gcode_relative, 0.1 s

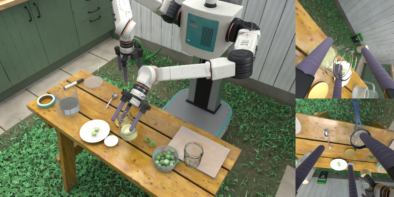R 605 -154 950, 4 2 -100, -84 55 -2, 105. L 865 20 912, 84 0 -54, 51 -34 79, 86. Camera 1377 554 1725, -59 -45 -68, -60 80 -1

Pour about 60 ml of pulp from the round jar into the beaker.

T1 G91 G1 X5.6 Y-22.0 Z3.7
T2 G91 G1 X-20.1 Y-5.7 Z9.3 A3.1 B-0.8 C-0.9 S45.8
